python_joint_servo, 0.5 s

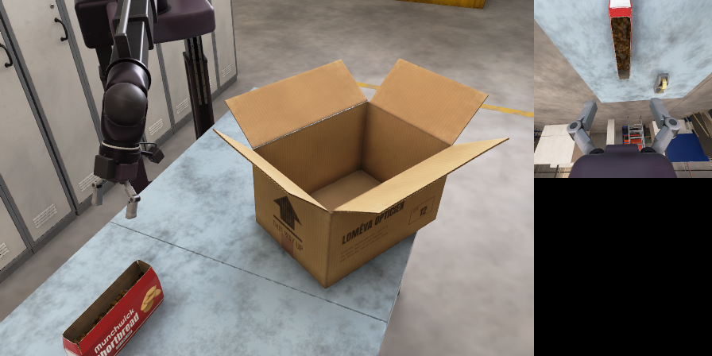R joints 8 186 216 -18 -69 43, 983 -191 1141, 31 -33 -89, 74 67 1, 70. Torso joints 814. Camera 1661 -111 1687, -75 24 -61, 33 94 -3
arm.servo_j([0.144, 0.186, 0.216, -0.311, -1.206, 0.749])
arm.gripper.move(0.070)
torso.move(0.814)

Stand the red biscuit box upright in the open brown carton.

arm.servo_j([0.144, 0.186, 0.216, -0.309, -1.208, 0.748])
torso.move(0.756)
